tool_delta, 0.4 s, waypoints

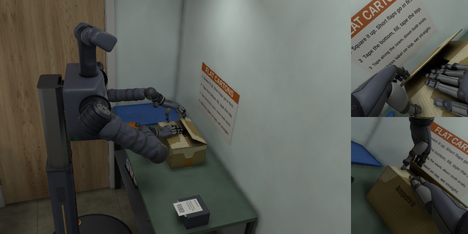R 38 1076 1591, 35 89 30, 69 -46 56, 30, tips 55 103 76, 27 143 97, 5 154 101, -17 144 99, -39 122 86. L 82 990 1695, 29 96 3, -95 30 -9, 81, tips 15 2 124, 21 -95 125, 4 -95 126, -12 -96 121, -27 -93 108. Base. Camera 1153, 4 50 87, 100 -8 0

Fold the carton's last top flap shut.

R498502495504499500499t500498503i501496504m500500500r498502496l499500500 L497501512502500500499t500499500i500502501m500501500r500500500l499497498 B500500500
